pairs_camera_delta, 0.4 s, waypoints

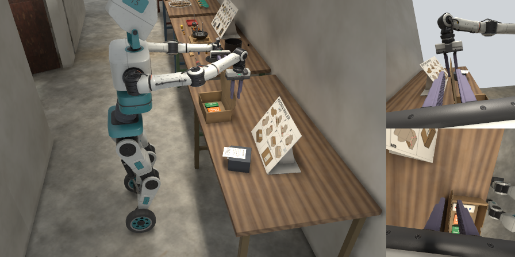R 242 -186 1965, -3 81 59, -99 7 -15, 29. L 203 -395 2103, 18 59 -79, -98 7 -17, 28. Base. Camera 2039, -1 -80 -60

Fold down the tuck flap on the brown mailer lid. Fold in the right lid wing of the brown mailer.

R: position x=+0 y=+0 z=+0 grip=-8 | L: position x=+0 y=+0 z=+0 grip=-6 | base forward=+0 left=+0 turn_left=+0.0
